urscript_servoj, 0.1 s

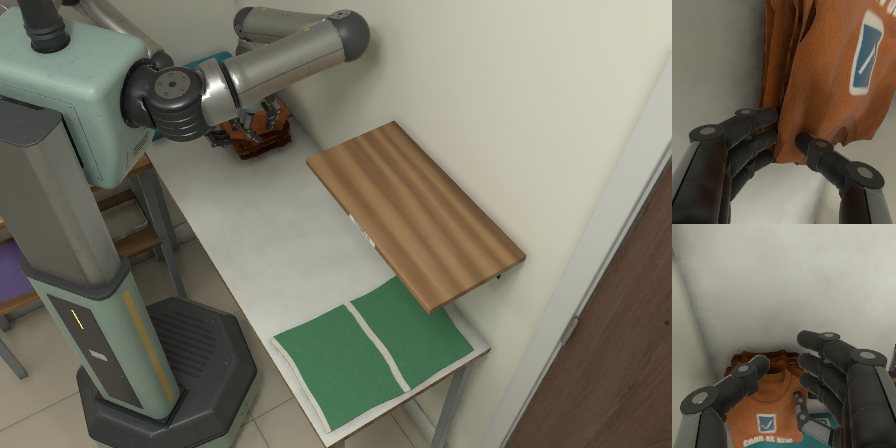R joints 100 45 -114 125 -72 -4 25, 415 -209 948, 1 0 -100, -79 61 -1, 26, tips 0 -23 145, 23 21 147, 0 21 147, -23 21 147. L joints 82 11 -125 106 -30 -44 -48, 474 -73 837, 46 -35 -82, 65 -49 58, 16, tips 0 19 144, 23 -15 146, 0 -14 147, -23 -17 146. Torso joints 800. Base. Camera -697 -831 2130, 59 22 -78, 36 -93 1
servoj([1.7506, 0.7935, -1.9965, 2.1849, -1.2563, -0.0762, 0.4357]) # right
rq_move(202) # right
set_thumb([0.000, -0.023, 0.145]) # right
set_index([0.023, 0.021, 0.147]) # right
set_middle([0.000, 0.021, 0.147]) # right
set_ring([-0.023, 0.021, 0.147]) # right
servoj([1.4394, 0.1903, -2.1794, 1.8586, -0.5206, -0.7715, -0.8432]) # left
rq_move(223) # left
set_thumb([0.000, 0.019, 0.144]) # left
set_index([0.023, -0.015, 0.146]) # left
set_middle([0.000, -0.014, 0.147]) # left
set_ring([-0.023, -0.017, 0.146]) # left
set_torso([0.800])
set_base([0.000, 0.000, 0.0000])

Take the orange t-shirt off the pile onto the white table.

set_index([0.023, 0.021, 0.146]) # right
servoj([1.4409, 0.1894, -2.1763, 1.8576, -0.5249, -0.7695, -0.8413]) # left
rq_move(238) # left
set_thumb([0.000, 0.017, 0.145]) # left
set_index([0.023, -0.010, 0.146]) # left
set_middle([0.000, -0.009, 0.147]) # left
set_ring([-0.023, -0.013, 0.146]) # left
set_base([0.000, 0.000, 0.0003])
